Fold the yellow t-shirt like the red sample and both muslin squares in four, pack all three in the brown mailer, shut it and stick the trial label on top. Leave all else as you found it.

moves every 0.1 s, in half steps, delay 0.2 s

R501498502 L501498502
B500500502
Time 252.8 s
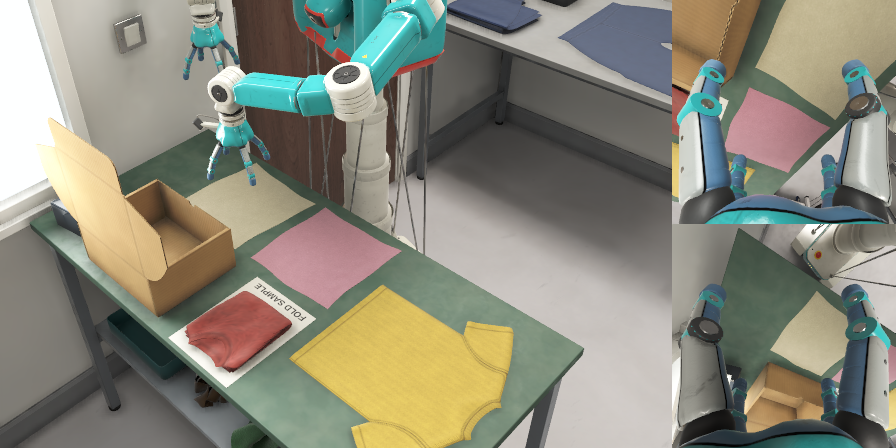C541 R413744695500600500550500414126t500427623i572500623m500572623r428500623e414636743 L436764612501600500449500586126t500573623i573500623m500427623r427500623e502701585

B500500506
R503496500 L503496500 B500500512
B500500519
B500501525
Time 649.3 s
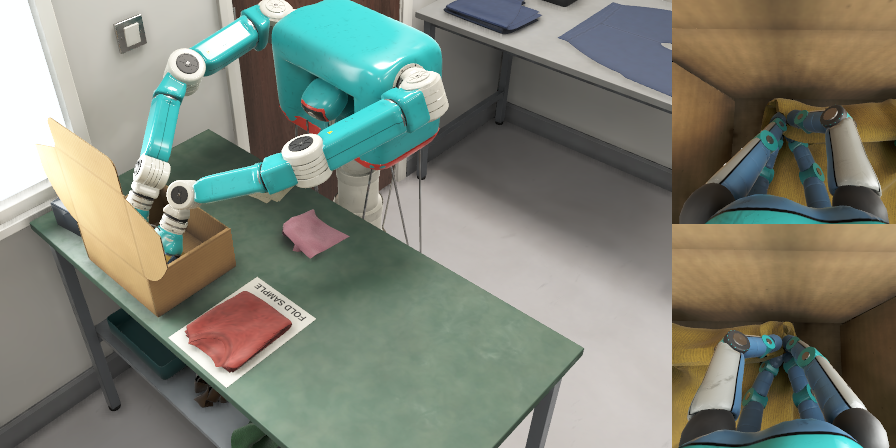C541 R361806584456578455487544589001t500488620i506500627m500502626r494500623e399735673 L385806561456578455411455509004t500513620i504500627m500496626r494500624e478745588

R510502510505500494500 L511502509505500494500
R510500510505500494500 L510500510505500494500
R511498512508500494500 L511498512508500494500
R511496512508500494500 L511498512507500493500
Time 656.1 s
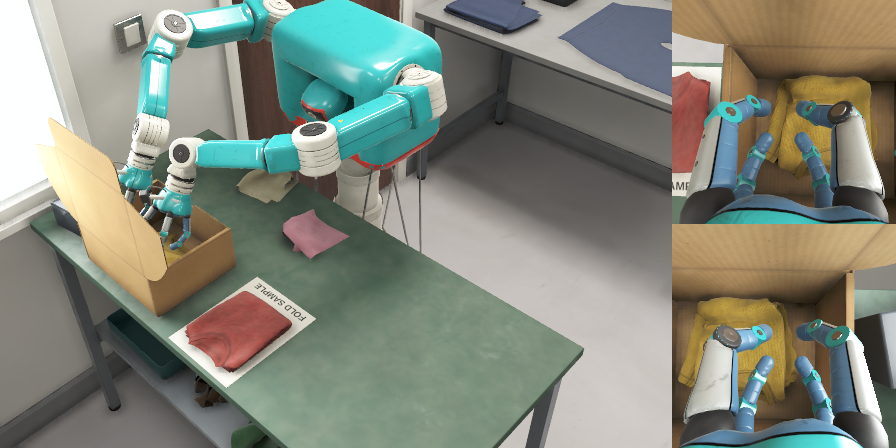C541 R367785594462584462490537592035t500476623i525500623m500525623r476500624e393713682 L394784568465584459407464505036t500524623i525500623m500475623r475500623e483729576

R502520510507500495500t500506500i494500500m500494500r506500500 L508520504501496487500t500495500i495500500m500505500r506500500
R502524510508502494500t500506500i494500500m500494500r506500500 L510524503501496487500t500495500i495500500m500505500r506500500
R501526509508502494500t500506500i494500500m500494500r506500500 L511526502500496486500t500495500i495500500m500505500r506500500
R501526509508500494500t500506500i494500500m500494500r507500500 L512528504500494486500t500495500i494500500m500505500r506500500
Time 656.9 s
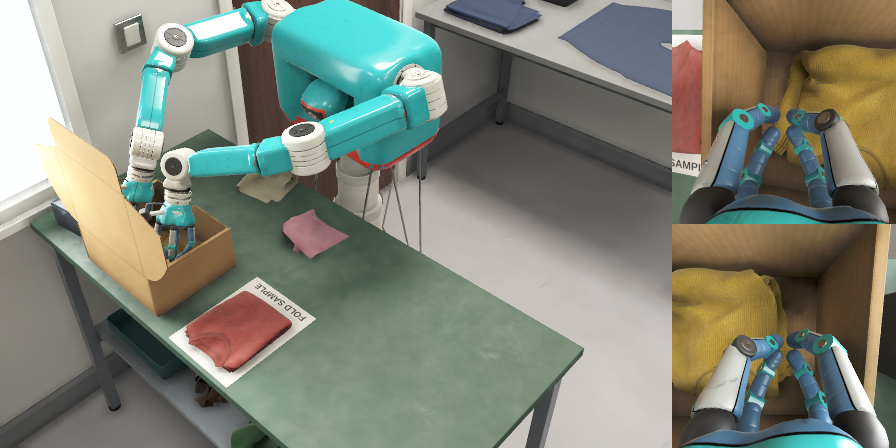C541 R368796598470591472494527596008t500491623i512500623m500512623r490500624e393721680 L398796569485590458402482498013t500512623i514500624m500486623r488500624e478734585

R502528510505502497500t500501499i498500499m500498499r503500498 L513528501500496490500t500494497i491500495m500509496r509500495
R504526509506500498500t500502499i497500499m500498499r504500498 L514528500499498491500t500499500i498500500m500503500r501500500
R503524508504500499500 L513526501499498491500
R503522508503500498500m500497499 L512522499500498493500r499500501
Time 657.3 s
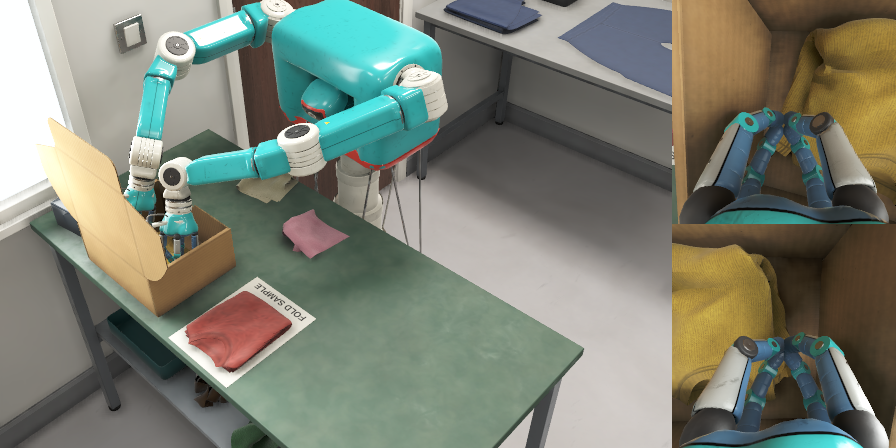C541 R368804600473593477495523597002t500493622i508500622m500508621r493500622e394726679 L401803568494591458401491495003t500508623i508500622m500491622r493500622e475739590

R502518506503500498500 L510518500498498494500
R502512503 L509514499499498496500
R502506503t500504498i494500497m500494497r508500496 L506508501
Rt500510495i486500492m500486492r515500491 L503500500
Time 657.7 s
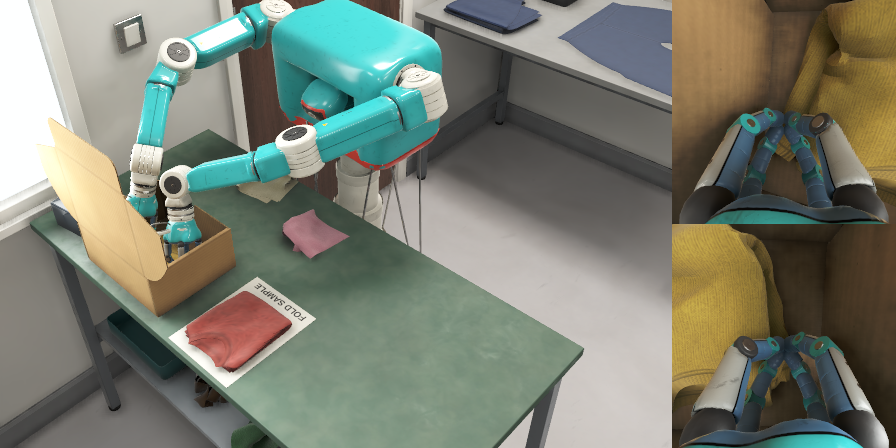C541 R368809601474594480496520598002t500492622i508500622m500508622r492500622e394730678 L403808568500590457400497493004t500509624i509500624m500491624r491500624e474742594

Rt500513492i482500488m500482488r520500487
Ri483500489m500483489r518500488
Rt500510494i486500491m500486491r516500490
R501500502t500509494i487500492m500488492r514500491 L501500502
R503504500t500508495i488500493m500488493r514500492 L500506500
R503508500i489500493m500489493r513500492 L500508500
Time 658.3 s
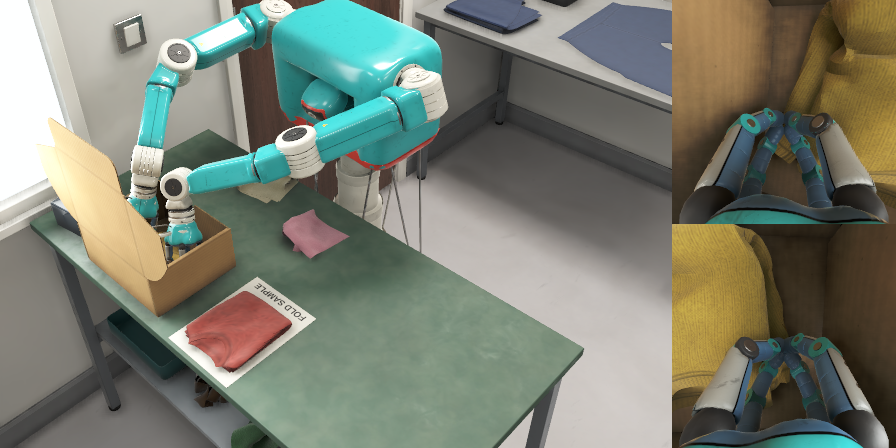C541 R369809601474594480496520598000t500494622i506500621m500506621r494500622e394730678 L404809568500591458400497493004t500509624i509500624m500491624r491500624e474743595

R503508500 L501506502498502501500
R504506502r513500492 L501506502
R503504500500502500500t500508496m500489494 L503508500r501500499
R501502502i489500494
